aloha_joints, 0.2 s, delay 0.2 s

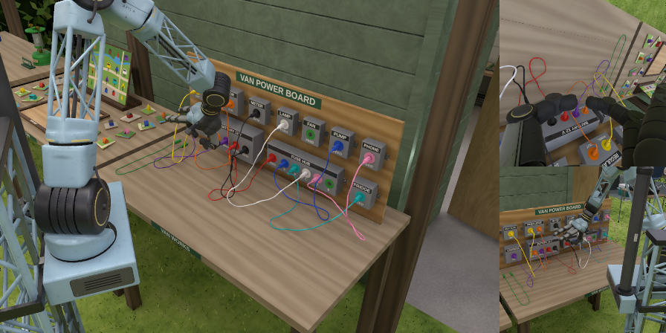R joints -68 23 -42 124 -115 -52 37, 455 417 242, -14 50 -85, -53 69 49, 12, tips 0 -21 157, 30 124 158, 0 15 158, -30 122 158. Torso joints 535. Base. Camera 178 -888 985, 29 79 -54, 94 -34 1
[-1.190, 0.402, -0.725, 2.163, -2.007, -0.902, 0.644, 0.08, 0.000, -0.021, 0.157, 0.030, 0.124, 0.158, 0.000, 0.015, 0.158, -0.030, 0.122, 0.158, 0.535, 0.000, 0.000, 0.000]

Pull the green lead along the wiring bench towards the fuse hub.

[-1.429, 0.432, -0.687, 2.167, -2.059, -0.713, 0.789, 0.06, 0.000, -0.018, 0.156, 0.030, 0.124, 0.157, 0.000, 0.012, 0.158, -0.030, 0.124, 0.158, 0.535, 0.000, 0.000, 0.000]
